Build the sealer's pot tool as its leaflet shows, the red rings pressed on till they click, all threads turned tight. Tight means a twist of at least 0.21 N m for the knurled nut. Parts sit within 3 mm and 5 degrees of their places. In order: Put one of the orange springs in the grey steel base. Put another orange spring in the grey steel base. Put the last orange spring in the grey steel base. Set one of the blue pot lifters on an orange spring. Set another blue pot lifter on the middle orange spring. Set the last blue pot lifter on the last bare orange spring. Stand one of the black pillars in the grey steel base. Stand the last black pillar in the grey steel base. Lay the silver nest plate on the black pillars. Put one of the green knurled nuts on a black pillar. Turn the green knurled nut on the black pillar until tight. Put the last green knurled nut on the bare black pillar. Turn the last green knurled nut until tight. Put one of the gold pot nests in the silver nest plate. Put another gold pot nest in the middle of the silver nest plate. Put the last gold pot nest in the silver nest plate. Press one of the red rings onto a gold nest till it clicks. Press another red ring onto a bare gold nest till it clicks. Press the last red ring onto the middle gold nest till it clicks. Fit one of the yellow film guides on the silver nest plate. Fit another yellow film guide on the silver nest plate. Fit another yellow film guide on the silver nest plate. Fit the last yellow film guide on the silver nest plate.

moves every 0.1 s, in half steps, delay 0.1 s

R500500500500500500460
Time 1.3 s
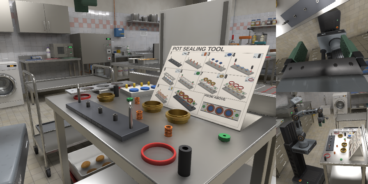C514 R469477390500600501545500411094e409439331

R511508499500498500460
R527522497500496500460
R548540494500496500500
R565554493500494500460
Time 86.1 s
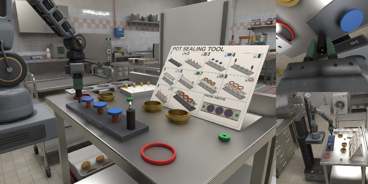C514 R436550455500600500534500406026e401440410

R502522501
R500516500501500498510
R500508500501500498509
R500502500500500500500
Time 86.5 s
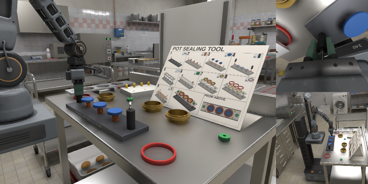C514 R437555455500600500534500406026e402440412

hold
hold
hold
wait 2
R500492500
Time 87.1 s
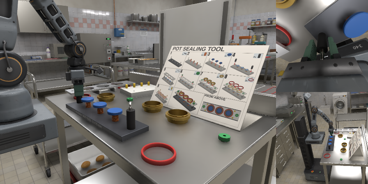C514 R437555455500600500534500406035e403440413

R500482500
R500468500
R500456500500500500512
R500442500
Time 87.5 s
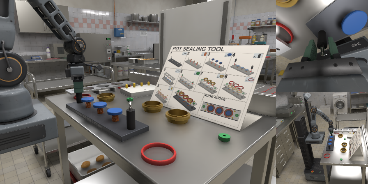C514 R437549455500600500534500406035e399440408

R500434503500498500500
R501448508500492500500
R503468518499484502500
R502492534499472502500
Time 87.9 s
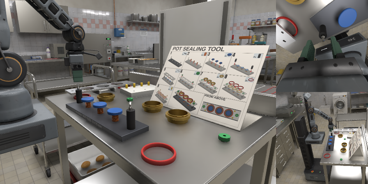C514 R437538457500600500539500408047e394439403

R502506549500458500500
R503510561500448500500
R505508568500442500500
R505506571500440500500
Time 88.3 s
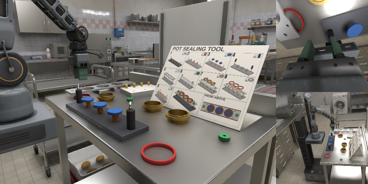C514 R437539469500600500569500427047e400440412

R505508571502440501500
R505510571502440501500
R505512571502440501500
R503514569500438500500
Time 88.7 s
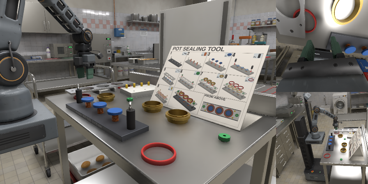C514 R438541484500600500593500464047e406443423

R503516569501440498500
R505520571503440500500
R505524571502440501500
R505526571502438501500
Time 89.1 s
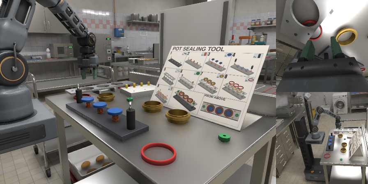C514 R439545497500600500600500503047e409447432

R503528569500440500500
R505530568500442500500
R505532565502444501500
R504528551503454500500
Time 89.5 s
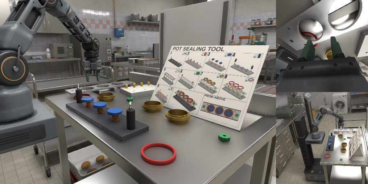C514 R439551512500600499589501545047e412454445

R501522535503468500500
R500514521501482498500
R502508510500492500500
hold
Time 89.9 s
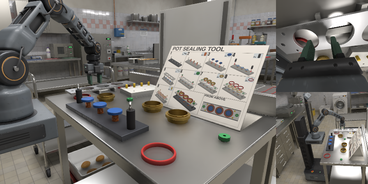C514 R439555519500600500578500563047e414460452

hold
hold
hold
R500512500
R497528500
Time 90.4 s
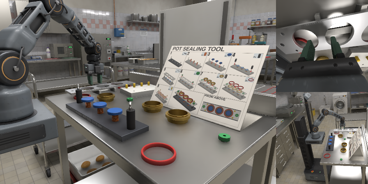C514 R440556519500600500578500563047e414461453

R497540500
R500540500
R501532498
R501524498
